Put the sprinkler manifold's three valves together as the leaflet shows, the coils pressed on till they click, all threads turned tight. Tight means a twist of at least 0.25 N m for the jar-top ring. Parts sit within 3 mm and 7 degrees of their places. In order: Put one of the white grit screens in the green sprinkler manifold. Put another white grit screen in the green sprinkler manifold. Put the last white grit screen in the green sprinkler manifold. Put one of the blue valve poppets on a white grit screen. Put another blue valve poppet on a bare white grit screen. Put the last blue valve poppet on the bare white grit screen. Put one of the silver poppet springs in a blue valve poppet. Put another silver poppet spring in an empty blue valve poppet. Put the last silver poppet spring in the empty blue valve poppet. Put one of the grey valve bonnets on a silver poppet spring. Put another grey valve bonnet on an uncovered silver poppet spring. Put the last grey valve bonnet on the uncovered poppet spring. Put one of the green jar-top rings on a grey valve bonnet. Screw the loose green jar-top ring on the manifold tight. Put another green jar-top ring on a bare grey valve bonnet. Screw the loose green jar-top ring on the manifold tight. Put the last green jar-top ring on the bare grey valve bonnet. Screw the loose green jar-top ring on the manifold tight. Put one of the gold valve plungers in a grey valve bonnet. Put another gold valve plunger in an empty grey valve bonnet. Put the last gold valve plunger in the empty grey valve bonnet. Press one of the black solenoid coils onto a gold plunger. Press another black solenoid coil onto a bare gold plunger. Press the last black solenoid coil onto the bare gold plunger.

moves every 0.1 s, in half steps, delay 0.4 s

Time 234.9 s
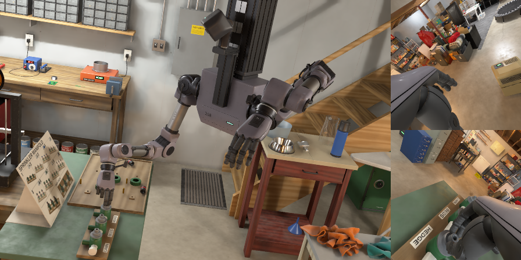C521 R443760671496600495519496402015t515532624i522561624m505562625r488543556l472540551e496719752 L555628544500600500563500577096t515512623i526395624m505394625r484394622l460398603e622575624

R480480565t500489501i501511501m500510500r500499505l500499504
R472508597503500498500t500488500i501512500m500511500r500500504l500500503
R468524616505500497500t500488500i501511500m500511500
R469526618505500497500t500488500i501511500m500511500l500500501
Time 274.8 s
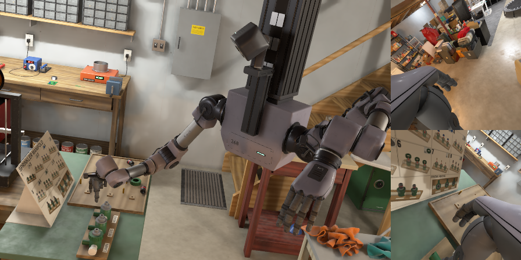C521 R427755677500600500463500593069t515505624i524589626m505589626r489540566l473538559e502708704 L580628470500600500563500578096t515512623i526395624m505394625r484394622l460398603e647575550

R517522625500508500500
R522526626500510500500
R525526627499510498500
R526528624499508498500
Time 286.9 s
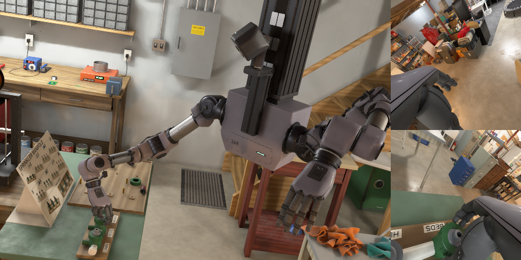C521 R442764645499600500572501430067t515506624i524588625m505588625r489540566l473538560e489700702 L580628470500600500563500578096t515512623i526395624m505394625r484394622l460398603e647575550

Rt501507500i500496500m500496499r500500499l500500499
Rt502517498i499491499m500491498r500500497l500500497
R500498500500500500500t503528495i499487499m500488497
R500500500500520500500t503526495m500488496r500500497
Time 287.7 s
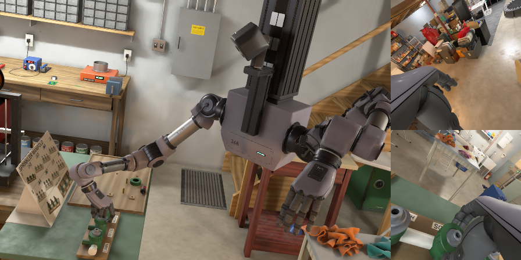C521 R442764644500600500596500474050t514513625i523579625m505578626r489540563l473538557e486702684 L580628470500600500563500578096t515512623i526395624m505394625r484394622l460398603e647575550

R503502501498612501500r500501497l500501498
R503504501497610499500
R503504501497608499500r500501498l500501498
R504504500498608501500
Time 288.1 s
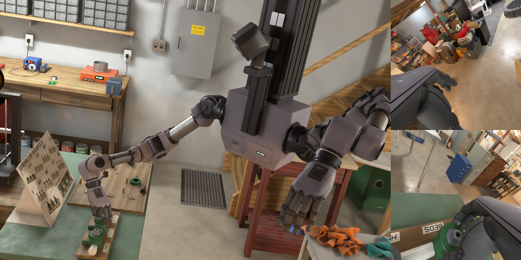C521 R442764644500600501560501420050t514514624i523579625m505578625r489540560l473538555e489700702 L580628470500600500563500578096t515512623i526395624m505394625r484394622l460398603e647575550

R504502500498608501500r500501499l500501498
R506502498498608501500
R505504497498610501500
R504504495501612502500
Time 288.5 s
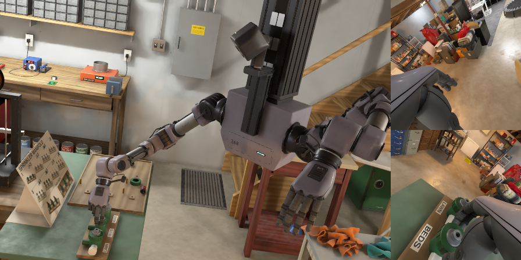C521 R442764645501600501488501401050t514513624i523579625m505578625r488541557l473539552e497695722 L580628470500600500563500578096t515512623i526395624m505394625r484394622l460398603e647575550

R502502496501614502500t506527495r500501499l500501500
R502502496501614502500
R502504496500614500500
R501504494502612499500
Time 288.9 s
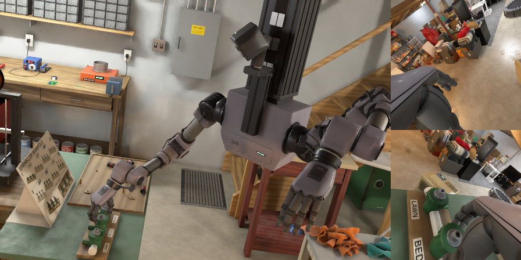C521 R442764645501600499423500436050t513514624i523579625m505578625r488542556l472540551e513705722 L580628470500600500563500578096t515512623i526395624m505394625r484394622l460398603e647575550

R501504494502612499500
R501502494503612501500
R500502493502610499500
R498504494502612499500t503518497i499491499m500491498
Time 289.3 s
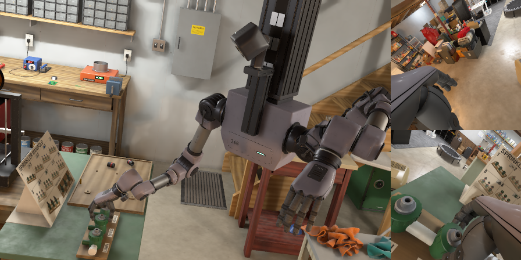C521 R442764645500600499401500511050t514513624i523579625m505578625r488543556l472541551e526717702 L580628470500600500563500578096t515512623i526395624m505394625r484394622l460398603e647575550

R498504494500614500500t501504500i500498500m500498500
R500502496500600500500t501500500i500501500m500501500
R498502497502560499500t501499500
Rt501499500i500501500
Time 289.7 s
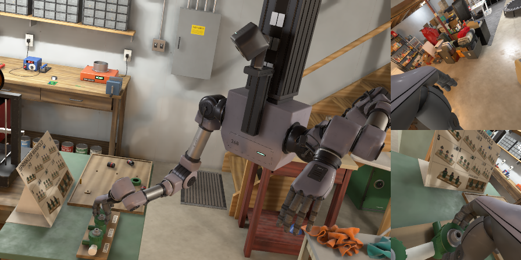C521 R442765645500600500437500578050t514513624i523579625m505578625r488543556l472541551e523720680 L580628470500600500563500578096t515512623i526395624m505394625r484394622l460398603e647575550

R501502497t501499500m500499500
Rt500496500i500503500m500502500
Rt501494500i501507500m500506500r500498504l500498503
Ri501508500m500508500r500497506l501497505
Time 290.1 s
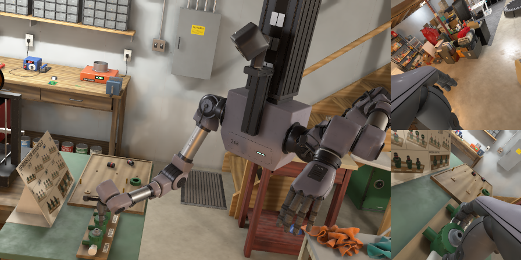C521 R442765645499600500488500599054t513512624i524581626m505581625r488543556l472541551e512715667 L580628470500600500563500578096t515512623i526395624m505394625r484394622l460398603e647575550

Ri500504500r500498507l501498506
R500500500500498500500m500502500r500499506l500499505
R500500500500464500500i500499500m500499500r500500504
R500500500498422501500r500500503l500500502
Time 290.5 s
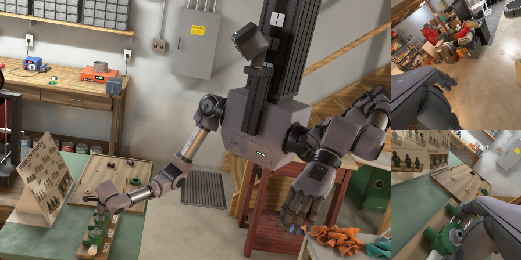C521 R442765644500600500489500599060t514508624i524584626m505584625r488543556l472540551e511715666 L580628470500600500563500578096t515512623i526395624m505394625r484394622l460398603e647575550

R504502502500396500500
R503500501500390500500l500500501
R500498500500388500500
R501498502498388501500
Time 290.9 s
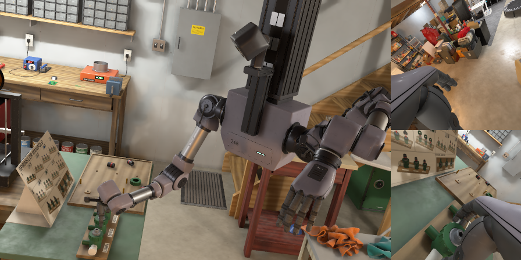C521 R442765644500600500473500596068t515505624i524588626m505588625r489540565l473538558e513716667 L580627470500600500563500578096t515512623i526395624m505394625r484394622l460398603e647575550

R501498502498386501500
R503498501498388501500
R500498500498386501500
R501498502496386500500
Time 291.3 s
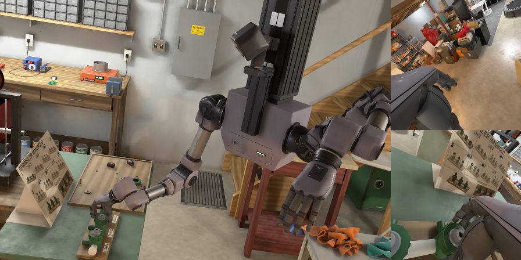C521 R442765644501600501413500550068t515505624i524588626m505588625r489540566l473538559e524720683 L580628470500600500563500578096t515512623i526395624m505394625r484394622l460398603e647575550

R501498502496390500500
R501498502497388499500
R500498500497388499500
R498496501497390499500
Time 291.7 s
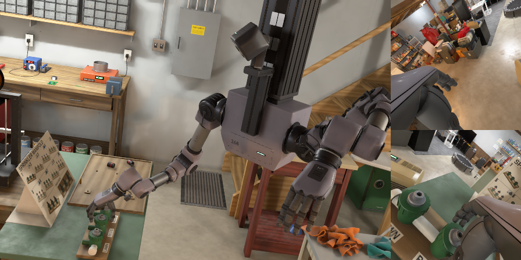C521 R442765644500600501404501473068t515505624i524588626m505588625r489540566l473538559e525716706 L580628470500600500563500578096t515512623i526395624m505394625r484394622l460398603e647575550

R499498503499394498500
R498498501499396498500
R497496499498394497500
R500494500498390497500
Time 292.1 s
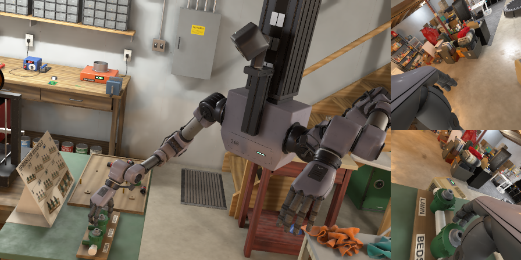C521 R442765644500600501451501413068t515505624i524588626m505588625r489540566l473538559e510703723 L580628470500600500563500578096t515512623i526395624m505394625r484394622l460398603e647575550

R499494498499390498500
R499498498499386498500t500501500
R499498498501388497500t500504500i500497500m500496500
R502498499501386497500t500508500i499494500m500493500
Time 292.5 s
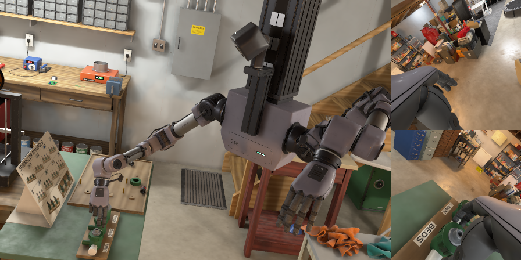C521 R442765645499600501523501403068t515505624i524588626m505588625r489540566l473538559e495696719 L580628470500600500563500578096t515512623i526395624m505394625r484394622l460398603e647575550

R501496497502414499500t500510500i499491500m500490500
R502498496502456499500t500510500i499489500m500493500
Rt500499500i500495500m500495500
R500500500502498499500t500505499i500499499m500497499
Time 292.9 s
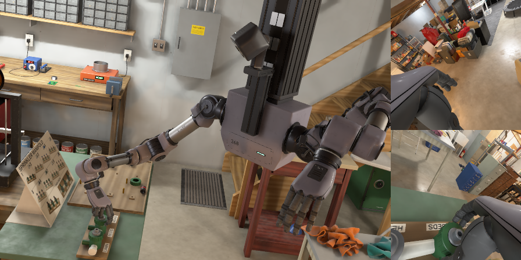C521 R442765645499600500580500439066t515506624i524587626m505587625r489540566l473538559e488700697 L580628470500600500563500578096t515512623i526395624m505394625r484394622l460398603e647575550

Rt501516498i500495499m500493498r500500497l500500498
Rt502527496i499490499m500489497
Rt501527496i499488499m500488497r500500497l500500497
R501500502500526500500t501527495i499486498m500486497r500500497
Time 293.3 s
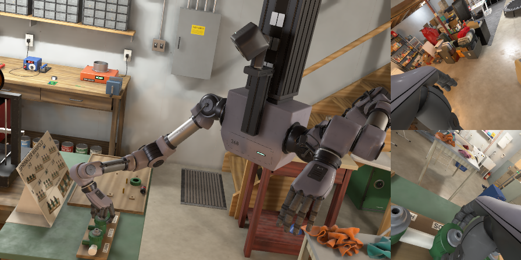C521 R442764645500600499597500474053t515511624i523580626m505579626r489540566l473538559e487702684 L580628470500600500563500578096t515512623i526395624m505394625r484394622l460398603e647575550

R501502502500570500500l500500498
R501502502500600500500r500500497l500500498
R503502501500612500500m500485496r500500497l500500498
R502502499500614500500
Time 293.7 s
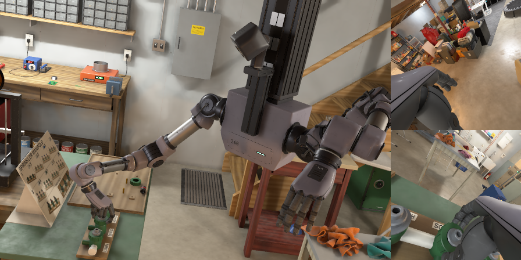C521 R442764645500600500596500473051t515514624i523580625m505579625r489540563l473538557e486702684 L580628470500600500563500578096t515512623i526395624m505394625r484394622l460398603e647575550

R502504499497612499500t504527494r500501497l500501498
R501504502498610501500
R503504501498608501500
R502502499498608501500m500486497r500501499l500501498
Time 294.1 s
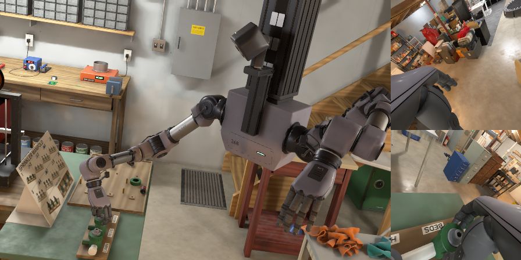C521 R442765645500600501557501418050t513514624i523579625m505579625r489541559l473538554e489699704 L580628470500600500563500578096t515512623i526395624m505394625r484394622l460398603e647575550

R503502498498606501500
R503502498498606501500
R503502498498608501500
R502504496501614502500
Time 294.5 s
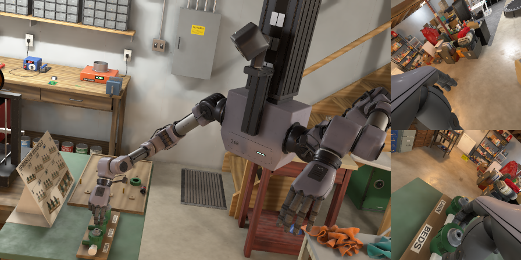C521 R442765645500600501483501401050t514514624i523579625m505579625r488541557l473539553e498696723 L580628470500600500563500578096t515512623i526395624m505394625r484394622l460398603e647575550

R501504497501612502500
R501502497501614502500
R501502497501612502500t506527495r500501500l500501500
R500504496503612501500
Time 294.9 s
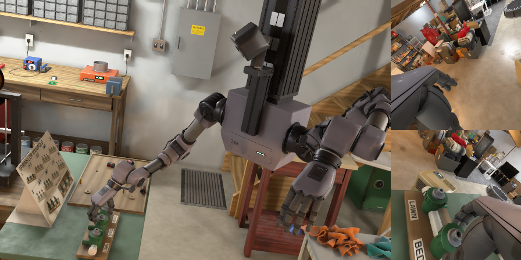C521 R442765645501600499420501440050t514514624i523579625m505579625r488542556l472539551e514706721 L580628470500600500563500578096t515512623i526395624m505394625r484394622l460398603e647575550

R500504496502612499500
R500502496502614499500
R500502496502614499500
R500502496502612499500t502516498i499493499m500492498
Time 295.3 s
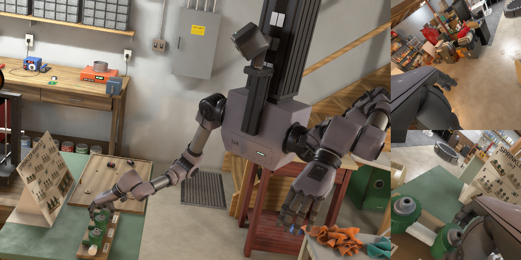C521 R442765645500600499401500514050t514513624i523579625m505579625r488543556l472540551e526717701 L580628470500600500563500578096t515512623i526395624m505394625r484394622l460398603e647575550

R498502497502612499500t500501500i500499500m500499500
R498502497502594499500t500499500i500501500m500501500
R499502498502550499500t501499500
R502502499t501499500i500501500m500499500
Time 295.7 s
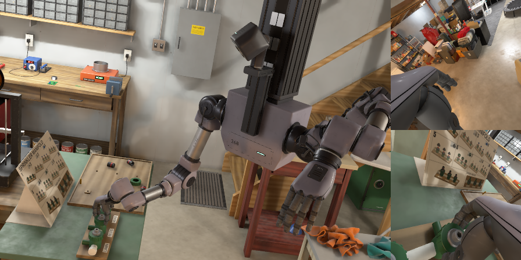C521 R442765645500600499441501580050t515513624i523579625m505579625r488543556l472540551e522719679 L580628470500600500563500578096t515512623i526395624m505394625r484394622l460398603e647575550

Rt501499500m500499500
Rt500495500i500504500m500503500
Rt500493500i501508500m500508500r500498504l500498504
Rm500509500r500499505l500499504
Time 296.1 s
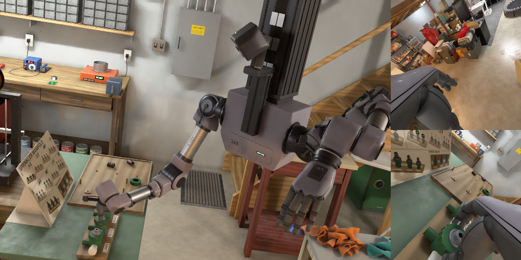C521 R442765645500600500489500599054t514512624i524580625m505582625r488543556l472540551e511715667 L580628470500600500563500578096t515512623i526395624m505394625r484394622l460398603e647575550

Rt500498500i500503500m500504500r500499505l500499504
R500500500500496500500m500499500r500499505l500499504
R500500500500460500500m500498500r500499504l500499504
R502500499500418500500r500499504l500499503
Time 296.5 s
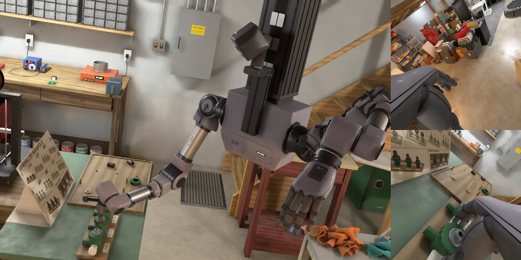C521 R442765644500600500489500599065t515506624i524587625m505587625r488542558l473539553e511715666 L580628470500600500563500578096t515512623i526395624m505394625r484394622l460398603e647575550

R503502501500394500500
R502500499498388501500
R500498500499386503500
R501498502499386503500
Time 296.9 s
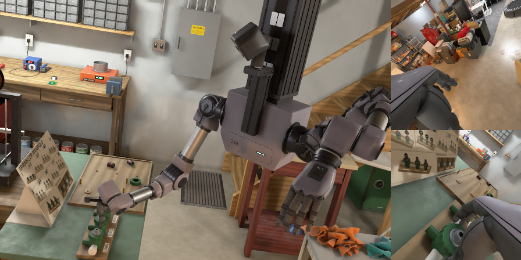C521 R442765644500600500471500596067t515506624i524588625m505588625r489541564l473538558e513716668 L580627470500600500563500578096t515512623i526395624m505394625r484394622l460398603e647575550

R501498502498386501500
R501498502498386501500
R501498502498386501500
R503498501497386499500
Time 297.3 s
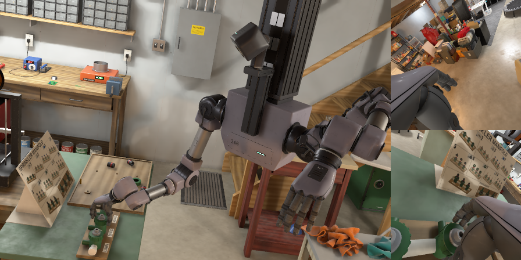C521 R442765644500600501412500547067t515506624i524588625m505588625r489540566l473538559e525720684 L580628470500600500563500578096t515512623i526395624m505394625r484394622l460398603e647575550

R501498502497386499500
R501498502497386499500
R498496501497390499500
R498496501497394499500
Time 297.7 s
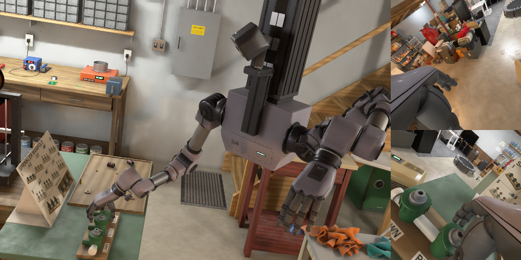C521 R442765644500600501405500470067t515506624i524588625m505588625r489540566l473538559e524715707 L580628470500600500563500578096t515512623i526395624m505394625r484394622l460398603e647575550

R498498501499396498500
R498498501499394498500
R499496498498392497500
R499496498498390497500
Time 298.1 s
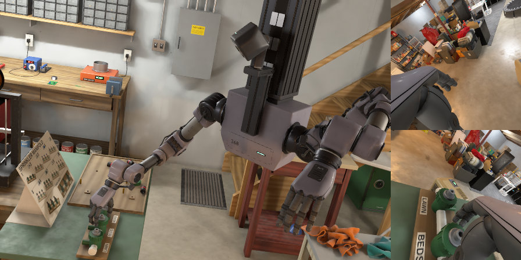C521 R442765644500600501454501411067t515506624i524588625m505588625r489540566l473538559e509702723 L580628470500600500563500578096t515512623i526395624m505394625r484394622l460398603e647575550

R501496497498388497500
R501496497499384498500t500501500i500499500
R499498498501386497500t500504500i500496500m500496500
R500498500502388499500t500508500i499492500m500493500
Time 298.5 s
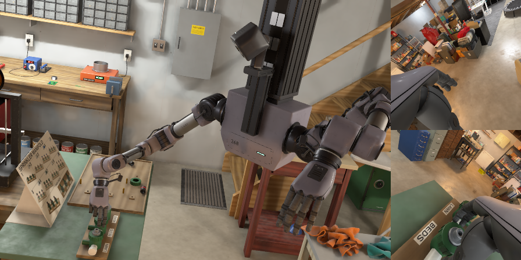C521 R442765645499600501527501404067t515506624i524588625m505588625r489540566l473538559e495696719 L580628470500600500563500578096t515512623i526395624m505394625r484394622l460398603e647575550

R501496497503414498500t500510500i499490500m500490500
R502496499503458498500t500510500i500495500m500490500
Rt500499500i500501500m500495500
Rt500506500i500497500m500498499
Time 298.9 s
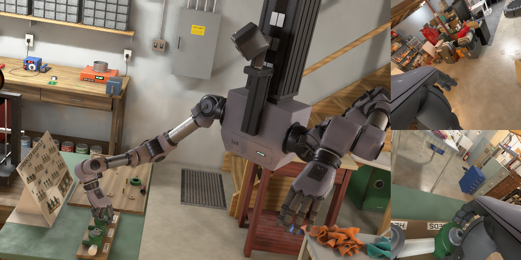C521 R442765645499600499588500452063t515508624i524585625m505586625r489540566l473538559e488701695 L580628470500600500563500578096t515512623i526395624m505394625r484394622l460398603e647575550

R500500500t501516498i499492499m500494498r500500497l500500498
R500500500500526500500t502526496i499487499m500489497
R500502500500570500500t502526495i499487498m500488497r500500497l500500497
R501502502500602500500t502527494i499486498m500487497r500500497
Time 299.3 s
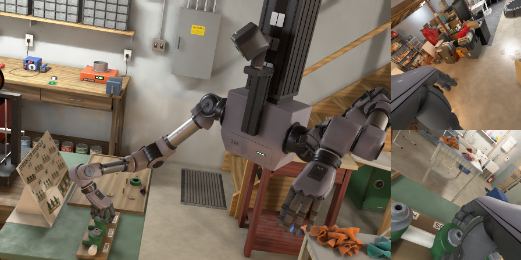C521 R442765645500600500598500479054t515512624i524581625m505580626r489540566l473538559e486702682 L580628470500600500563500578096t515512623i526395624m505394625r484394622l460398603e647575550

R501502502500612500500m500486497l500500498
R503502501500616500500r500500497l500500498
R502502499498616501500r500501497l500500498
R502504499498612501500
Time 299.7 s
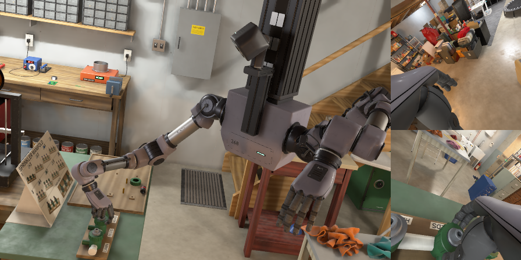C521 R442765645500600500591500459050t514514624i523580625m505579625r489540563l473538557e487701689 L580628470500600500563500578096t515512623i526395624m505394625r484394622l460398603e647575550

R503504501498610501500t504527495i499486498r500501497l500501498
R502502499498608501500
R502502499498604501500
R503502498498606501500m500487497r500501499l500501499
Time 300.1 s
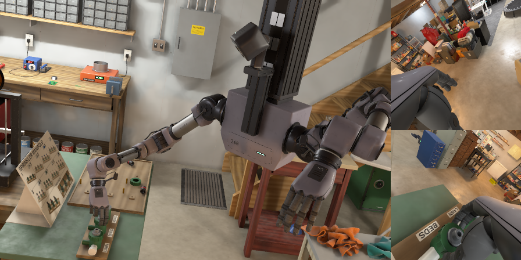C521 R442765645500600502525501403050t514514624i523579625m505579625r488541559l473538554e492697714 L580628470500600500563500578096t515512623i526395624m505394625r484394622l460398603e647575550

R503504498499608503500
R502504496501612502500
R502502496501614502500
R501502497501614502500
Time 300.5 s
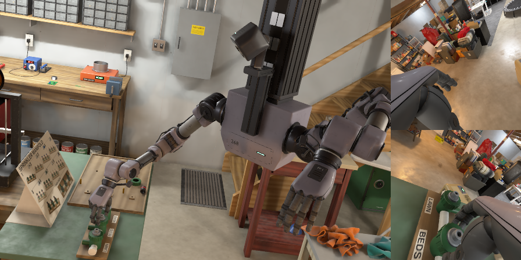C521 R442765645501600501452501412050t514514624i523579625m505578625r488542556l473539552e505699724 L580628470500600500563500578096t515512623i526395624m505394625r484394622l460398603e647575550

R501504497501616502500
R500504496503616501500
R500502496503614501500
R500502496502614499500
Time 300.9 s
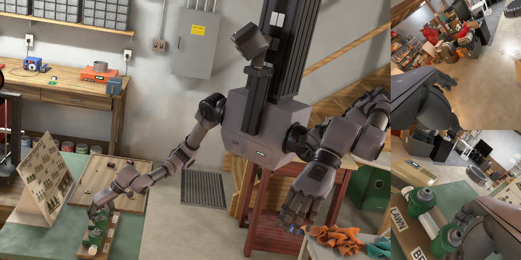C521 R442765645501600500404501471050t514514624i523579625m505579625r488543556l472539552e521712713 L580628470500600500563500578096t515512623i526395624m505394625r484394622l460398603e647575550

R500504496502612499500
R500504496502614499500t504517497i499492499m500492498
R499502498502612499500t501503500i500499500m500499500
R499502498502596499500t500499500i500501500m500500501
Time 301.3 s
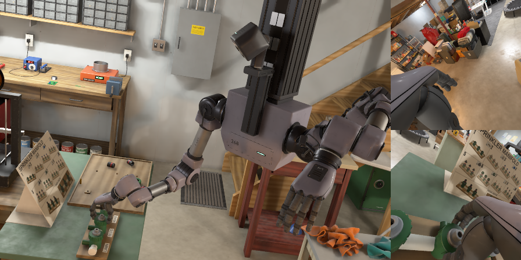C521 R442765645500600499409500541050t513514624i523579625m505578625r488543556l472539552e526720690 L580628470500600500563500578096t515512623i526395624m505394625r484394622l460398603e647575550

R498502497502558499500m500501500
R501502497502522499500t501499500i500501500
Rm500500499
Rt501496500i500504500m500503500
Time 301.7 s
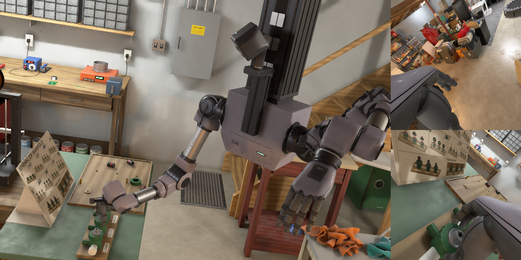C521 R442765645500600499473501596052t512513624i523580625m505580625r488543556l472539552e516717671 L580628470500600500563500578096t515512623i526395624m505394625r484394622l460398603e647575550

Rt501493500i501508500m500507500r500498504l500499503
Rt501494500i501508500m500507500r500499505l500499505
Rt501497500i500504500m500504500r500500506l500498505
R500500500500494500500i500499500r500499506l500499504
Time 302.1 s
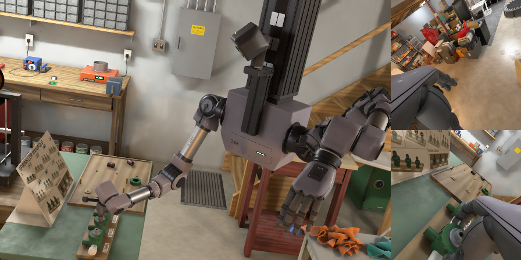C521 R442766644500600500489500599055t513511624i524582625m505582625r488543556l472539552e511715666 L580628470500600500563500578096t515512623i526395624m505394625r484394622l460398603e647575550

R500500500500460500500t501500500m500499500l500500503
R502500499500418500500i500499500r500499503l500500502
R504502502500394500500
R503500501498388501500r500500501
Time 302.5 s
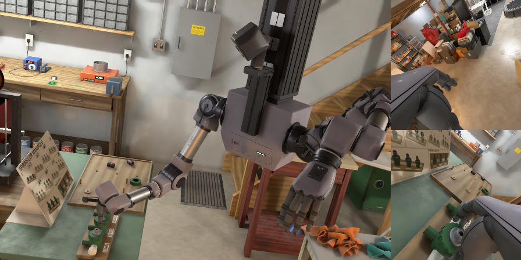C521 R442766644500600500489500599068t514505624i524589625m505589625r488542562l473538557e511715666 L580628470500600500563500578096t515512623i526395624m505394625r484394622l460398603e647575550

R501500502498386501500
R501500502498386501500
R501498502498384501500
R501498502498386501500
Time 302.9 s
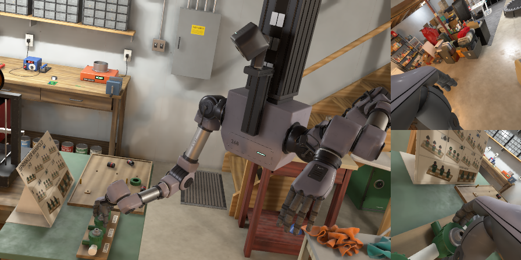C521 R442766644501600500437500578067t515505624i524588625m505588625r489540565l473538559e519719674 L580628470500600500563500578096t515512623i526395624m505394625r484394622l460398603e647575550

R501498502498386501500
R501498502498386501500
R503498501497388499500
R501498502497386499500
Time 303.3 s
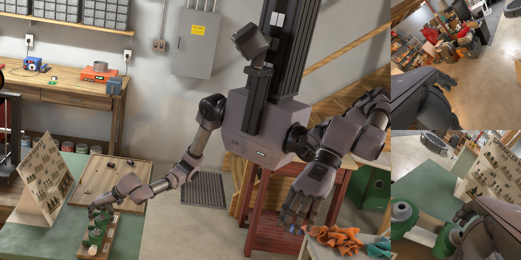C521 R442766644501600500400501509067t515505624i524588625m505588625r489540566l473538559e526719695 L580628470500600500563500578096t515512623i526395624m505394625r484394622l460398603e647575550

R498498501497388499500
R498498501497392499500
R498498501498394497500
R498498501498392497500
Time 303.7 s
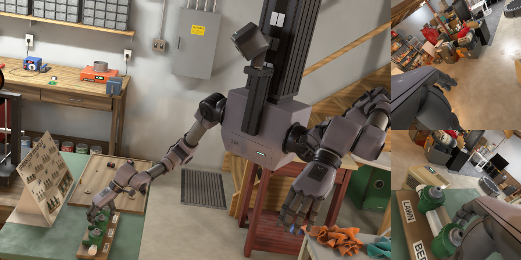C521 R442766644500600501418501443067t515505624i524588625m505588625r489540566l473538559e518710717 L580628470500600500563500578096t515512623i526395624m505394625r484394622l460398603e647575550

R497494499498392497500
R500496500499388498500
R501496497499388498500
R501498497499384498500t500501500i500499500m500499500
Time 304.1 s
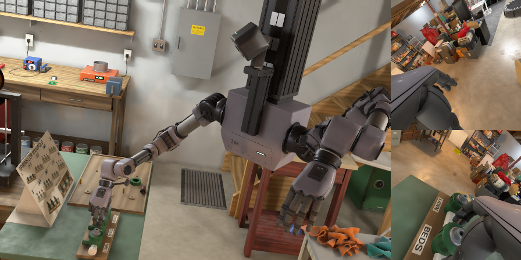C521 R442766645500600501491501400067t515505624i524588625m505588625r489540566l473538559e501698723 L580628470500600500563500578096t515512623i526395624m505394625r484394622l460398603e647575550

R499498498501386497500t500505500i500495500m500496500
R500498500503388498500t500508500i499492500m500492500
R502498499503418498500t500511500i499490500m500490500
R503498498t500505500i500495500m500495500
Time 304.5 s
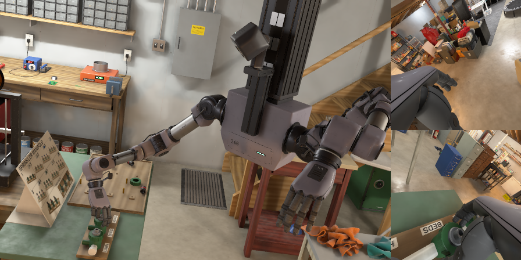C521 R442766645499600500564501423067t515505624i524588625m505588625r489540566l473538559e491699708 L580628470500600500563500578096t515512623i526395624m505394625r484394622l460398603e647575550

R501498502502490499500t500499500i500501500
Rt500507499i500497499m500497499r500500499
Rt501518498i499492499m500492498r500500497l500500498
R498502501502532499500t502530494i499485498m500487496
